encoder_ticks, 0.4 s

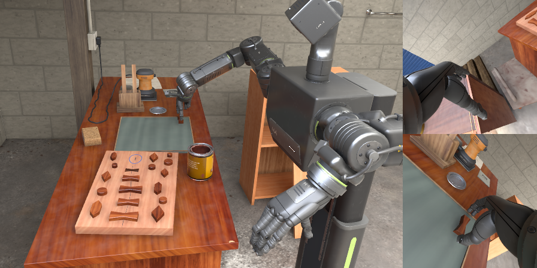R joints 65 105 -90 110 51 -77 115, 291 -616 42, 0 0 -100, -12 -99 0, 56, tips 12 5 104, 20 74 105, 5 73 105, -8 34 56, -18 33 50. L joints 46 127 -40 123 112 -50 9, 352 445 273, 0 0 -100, -100 0 0, 81, tips 13 10 103, 18 -89 104, 3 -90 105, -11 -90 102, -24 -88 86. Torso joints 789. Base. Camera 640 907 720, -25 -86 -44, -96 26 4
2792,3245,1024,3301,2623,1167,3352,56,12,5,104,20,74,105,5,73,105,-8,34,56,-18,33,50,2573,3496,1596,3451,3327,1481,2145,81,13,10,103,18,-89,104,3,-90,105,-11,-90,102,-24,-88,86,789,0,0,2048

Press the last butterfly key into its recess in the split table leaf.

2779,3233,1008,3290,2612,1188,3371,56,12,5,104,20,74,105,5,74,105,-8,33,56,-18,33,50,2573,3496,1596,3451,3327,1480,2145,81,13,10,103,18,-89,104,3,-90,105,-11,-90,102,-24,-88,86,789,0,0,2048
